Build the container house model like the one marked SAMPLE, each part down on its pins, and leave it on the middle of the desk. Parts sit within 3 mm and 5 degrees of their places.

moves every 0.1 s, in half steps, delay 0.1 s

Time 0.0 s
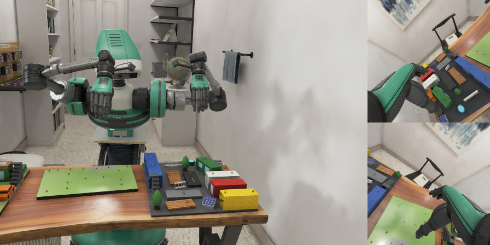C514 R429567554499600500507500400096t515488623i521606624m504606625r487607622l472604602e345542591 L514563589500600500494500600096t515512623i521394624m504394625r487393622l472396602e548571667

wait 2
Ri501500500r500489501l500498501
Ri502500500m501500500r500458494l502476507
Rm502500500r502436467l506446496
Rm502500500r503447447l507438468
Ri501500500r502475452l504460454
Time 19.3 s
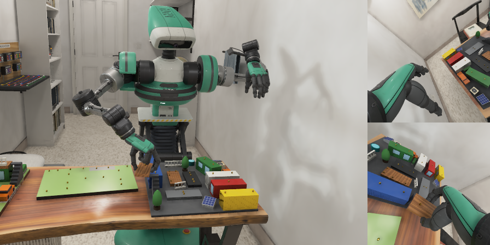C514 R468610525501600501600499500045t515517624i523577625m506577625r490542556l478542551e398566591 L576548600500600499483500599096t515512623i521394624m504394625r487393622l472396602e607543689

R460506523503460500500
R461506521500460500500
R461506521500460500500
R461506521501460501500
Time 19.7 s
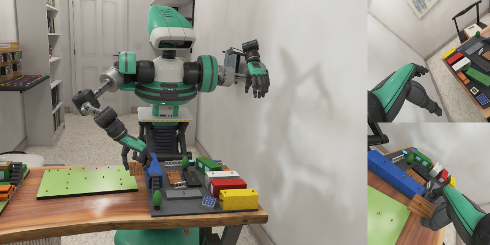C514 R460611529501600501596499528045t515517624i523577625m506577625r490542556l478542551e397566591 L576548600500600499483501599096t515512623i521394624m504394625r487393622l472396602e607543689

R461506521501460501500
R461506521500460500500
R461508521500460500500
R461508521501460501500
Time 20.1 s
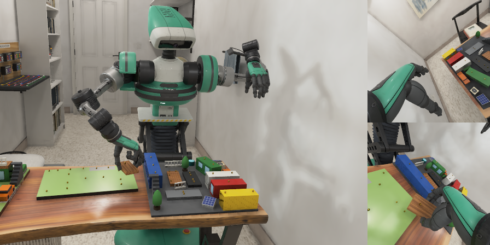C514 R452613534500600501584499555045t515517624i523577625m506577625r490542556l478542551e397565591 L576548600500600499483501599096t515512623i521394624m504394625r487393622l472396602e607543689

R461508521501460501500
R460506523501460501500
R460506523501460499500
R461506521501462499500e490490502
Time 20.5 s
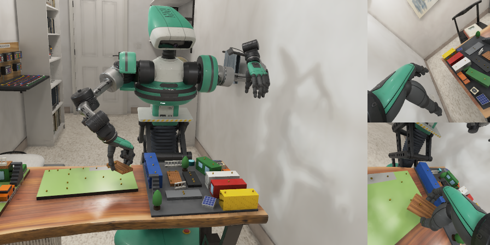C514 R443614538499600501564499577045t515517624i523577625m506577625r490542556l478542551e396565591 L576548600500600499483500599096t515512623i521394624m504394625r487393622l472396602e607543689

R461508521501462501500e486484500
R461506521501460501500e483476501
R461508521500460500500e480474501
R461506521500460500500e480470501
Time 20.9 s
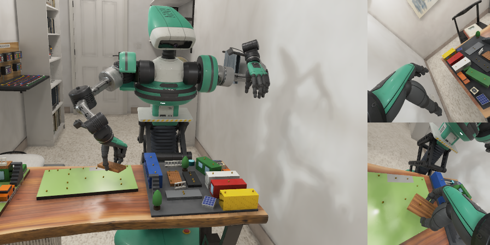C514 R435616543499600502540499592045t515517624i523577625m506577625r490542556l478542551e394562591 L576548600500600500483500599096t515512623i521394624m504394625r487393622l472396602e607543689

R460508523501460501500e479470502
R460506523501460501500e480474504
R461506521501462499500e480482506
R462506520501462499500e481482509
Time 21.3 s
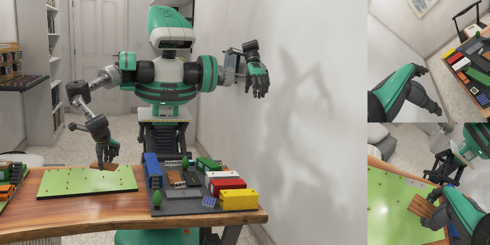C514 R427618547498600501512499599045t515517624i523577625m506577625r490542556l478542551e389556592 L576548600500600499483500599096t515512623i521394624m504394625r487393622l472396602e607543689

R462508520500462500500e479482508
R467506518500466500500e481486509
R471508517501472501500
R479518513501478501500
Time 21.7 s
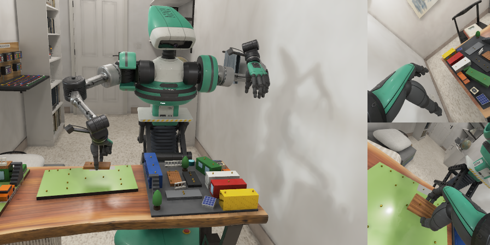C514 R419620551499600501485499599045t515517624i523577625m506577625r490542556l478542551e384553594 L576548600500600500483500599096t515512623i521394624m504394625r487393622l472396602e607543689

R485530510500484500500
R492530506500492500500
R496522502
R500512500
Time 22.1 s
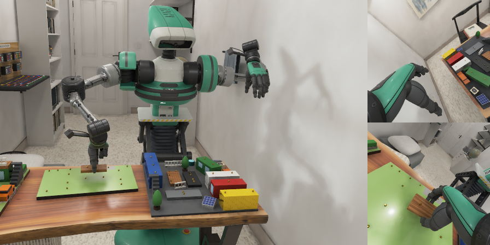C514 R416625554498600501473499596045t515517624i523577625m506577625r490542556l478542551e383554595 L576548600500600499483501599096t515512623i521394624m504394625r487393622l472396602e607543689

hold
hold
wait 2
R500498500500498500500
hold
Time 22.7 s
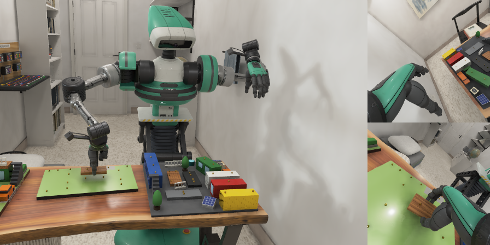C514 R416626554498600501473499596045t515517624i523577625m506577625r490542556l478542551e384554595 L576548600500600499483501599096t515512623i521394624m504394625r487393622l472396602e607543689

hold
R500500500
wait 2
R500504500
R501508499499500499500
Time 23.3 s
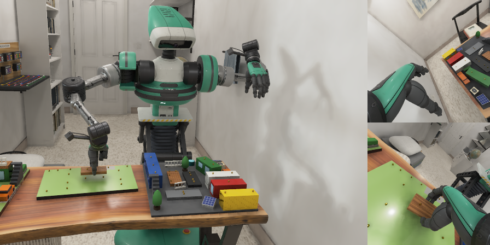C514 R416626553498600501472499596045t515517624i523577625m506577625r490542556l478542551e384554595 L576548600500600499483501599096t515512623i521394624m504394625r487393622l472396602e607543689

R501512499
R500510497
R500510497499500499500
R501510499
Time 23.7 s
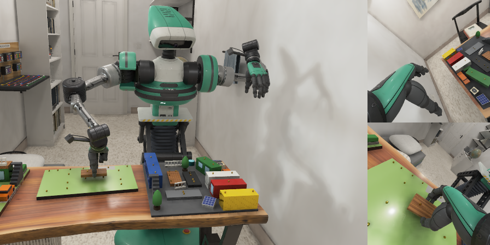C514 R416629553499600500472499596045t515517624i523577625m506577625r490542556l478542551e384555595 L576548600500600499483501599096t515512623i521394624m504394625r487393622l472396602e607543689

R501508499
R501504499
R500504500
R501506501
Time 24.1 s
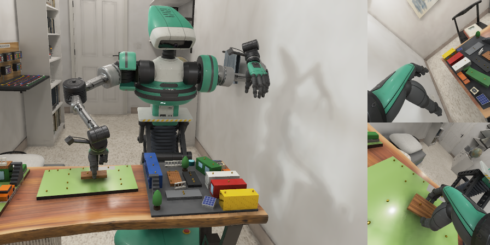C514 R416630553499600500472500596045t515517624i523577625m506577625r490542556l478542551e385556595 L576548600500600499483501599096t515512623i521394624m504394625r487393622l472396602e607543689

R501508501
R500508500
R499508501
R499506501
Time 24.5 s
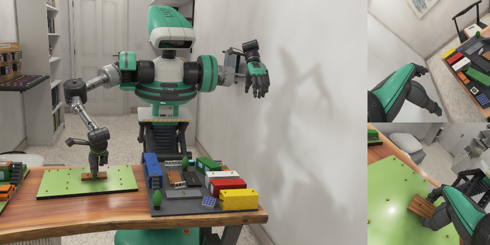C514 R416632553499600500472500596045t515517624i523577625m506577625r490542556l478542551e385557595 L576548600500600499483501599096t515512623i521394624m504394625r487393622l472396602e607543689

R500504500
hold
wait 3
R503500503500502500500t501518497i500491499m500491498r500501500
R506500505500504500500t502528493i499486498m500486496
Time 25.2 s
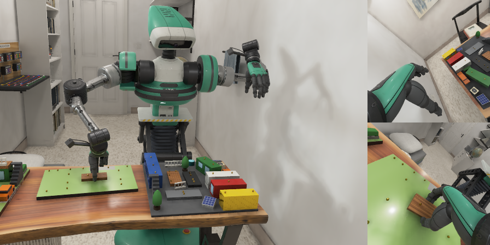C514 R416633553499600500472500596045t515517624i523577625m506577625r490542556l478542551e385557595 L576548600500600499483501599096t515512623i521394624m504394625r487393622l472396602e607543689

R512500511500506500500t502531491i499484497m499484495
R517500514501508499500t502532491m499484495
R520500516501508499500t501533491
R518500516501508499500m500486496
